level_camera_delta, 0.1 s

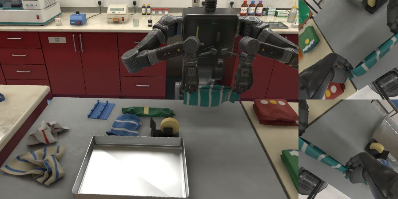R 207 581 1102, 2 86 52, 2 52 -86, 0, tips 15 48 120, 23 59 125, 4 58 124, -13 54 122, -27 56 109. L 419 582 1093, 3 86 50, 10 -50 86, 0, tips 15 -48 121, 25 -57 126, 4 -57 126, -12 -49 122, -28 -51 110. Base. Camera 1520, 0 51 86, 100 0 0

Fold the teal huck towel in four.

R500502500t505523486i497480491m500492497r500500500l500500500 L500502500501500500501t505475485i494522490m501512494r500499500l500500500 B500500500
